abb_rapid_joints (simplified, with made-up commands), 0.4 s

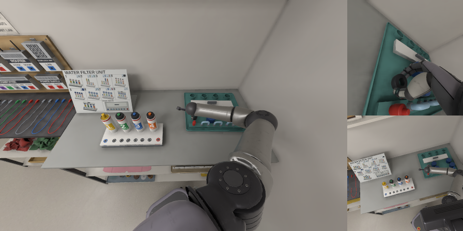R joints 62 76 94 100 -141 -74 106, 462 -414 48, 1 0 -100, 40 -91 1, 35, tips 12 15 104, 20 61 105, 5 63 105, -8 35 48. Torso joints 769. Base. Head -31 52. Camera 115 -42 675, 53 -32 -78, -51 -86 0
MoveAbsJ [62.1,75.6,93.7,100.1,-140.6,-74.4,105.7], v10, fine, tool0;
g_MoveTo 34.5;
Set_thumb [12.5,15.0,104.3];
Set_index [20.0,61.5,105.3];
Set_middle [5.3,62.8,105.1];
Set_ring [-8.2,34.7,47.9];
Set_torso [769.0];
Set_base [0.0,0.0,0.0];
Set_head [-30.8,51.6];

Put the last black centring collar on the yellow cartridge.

MoveAbsJ [67.5,72.2,99.5,108.9,-137.9,-84.0,97.5], v300, fine, tool0;
g_MoveTo 19.7;
Set_thumb [12.7,23.8,103.2];
Set_index [19.7,57.5,104.8];
Set_middle [5.3,58.1,104.1];
Set_ring [-8.2,35.0,47.4];
